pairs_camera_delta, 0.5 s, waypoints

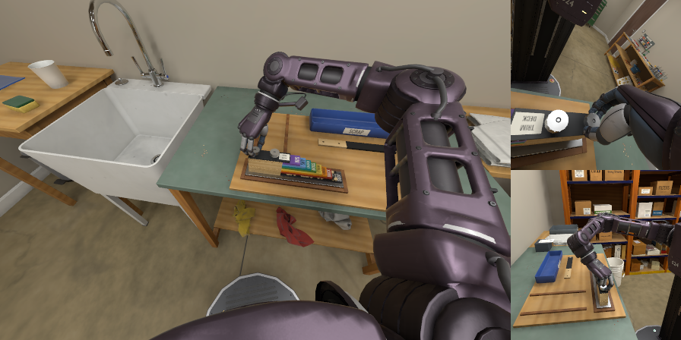R 0 -58 486, 0 62 78, -69 57 -45, 19, tips 14 24 104, 20 55 105, 5 55 104, -9 36 47, -18 35 43. Base. Camera 1304, 0 -62 -79

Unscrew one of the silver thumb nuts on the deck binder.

position x=+0 y=+1 z=-2 rotation rx=+0.0 ry=+4.5 rz=+5.9 grip=+7 thumb thumb_x=+1 thumb_y=-4 thumb_z=+0 index index_x=+0 index_y=+4 index_z=+0 middle middle_x=+0 middle_y=+4 middle_z=+0 ring ring_x=+0 ring_y=+0 ring_z=+0 little little_x=+1 little_y=+0 little_z=+0 | base forward=+0 left=+0 turn_left=+0.0
